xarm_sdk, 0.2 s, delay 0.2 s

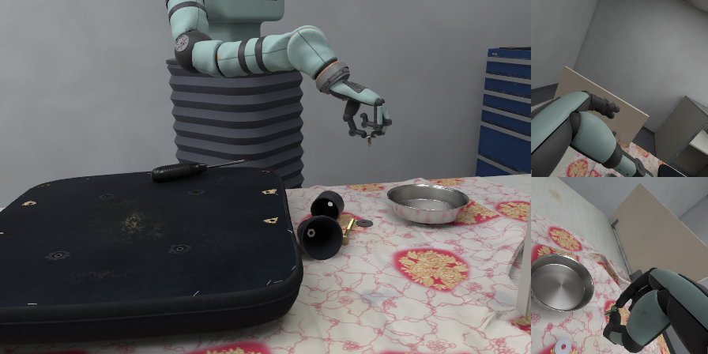R 597 -320 163, 14 1 -99, 99 7 14, 3, tips 14 27 90, 15 48 92, 5 37 56. L 576 73 576, -12 -95 -30, -99 12 2, 81, tips 13 10 103, 18 -89 104, 3 -89 105. Camera 983 -1083 354, -61 73 -29, 77 63 -4
right.set_servo_cartesian([596.5, -320.3, 162.8, 172.1, -0.2, 93.9])
right.set_gripper_position(29)
right.move_thumb(14.5, 27.3, 89.9)
right.move_index(15.3, 48.2, 91.5)
right.move_middle(5.3, 37.1, 56.0)
left.set_servo_cartesian([575.7, 73.0, 576.4, 175.2, -72.7, -92.5])
left.set_gripper_position(850)
left.move_thumb(12.7, 10.3, 103.3)
left.move_index(17.8, -89.0, 104.3)
left.move_middle(3.4, -89.5, 105.3)

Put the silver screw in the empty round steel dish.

right.set_servo_cartesian([656.3, -254.5, 181.9, 168.1, -0.2, 91.6])
right.set_gripper_position(0)
right.move_thumb(14.8, 31.5, 88.0)
right.move_index(15.8, 44.3, 89.6)
right.move_middle(5.3, 37.1, 55.0)
left.set_servo_cartesian([575.8, 73.5, 576.4, 175.2, -72.7, -92.5])
